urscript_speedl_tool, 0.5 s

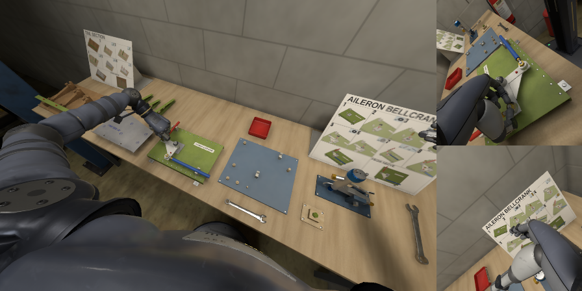R 486 254 212, -49 43 76, 87 29 40, 96, tips 15 -12 123, 21 106 124, 4 106 125, -13 107 122, -28 104 102. L -265 570 429, 1 100 1, -87 1 49, 2, tips 17 -34 106, 19 -57 108, 7 -44 63, -10 -42 56, -22 -42 51. Base. Head 17 56. Camera 613, 0 83 56, 100 0 0

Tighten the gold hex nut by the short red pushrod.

speedl(in_tool([0.000, 0.000, 0.000, 0.00, 0.00, 0.00]), a=5) # right
rq_move(0) # right
set_thumb([0.000, 0.000, 0.000]) # right
set_index([0.000, 0.000, 0.000]) # right
set_middle([0.000, 0.000, 0.000]) # right
set_ring([0.000, 0.000, 0.000]) # right
set_little([0.000, 0.000, 0.000]) # right
speedl(in_tool([0.004, -0.002, -0.002, 0.00, 0.01, 1.75]), a=5) # left
rq_move(255) # left
set_thumb([0.000, 0.000, 0.000]) # left
set_index([0.000, -0.004, 0.003]) # left
set_middle([0.000, 0.000, 0.000]) # left
set_ring([0.001, -0.003, -0.002]) # left
set_little([0.000, 0.000, 0.000]) # left
set_base([0.000, 0.000, 0.000])
set_head([0.00, 0.00])
